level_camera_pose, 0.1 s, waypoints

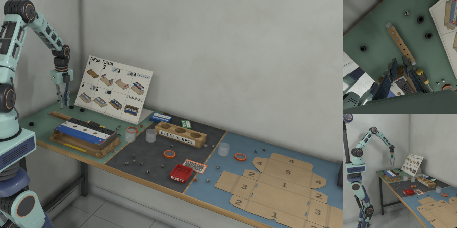R -483 852 1706, 1 100 -1, 69 0 73, 20. Base. Camera 962, 4 45 89, 100 -9 0
R379713676501600499569500573020 B500500500

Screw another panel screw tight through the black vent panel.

R370720688501600501545499589020
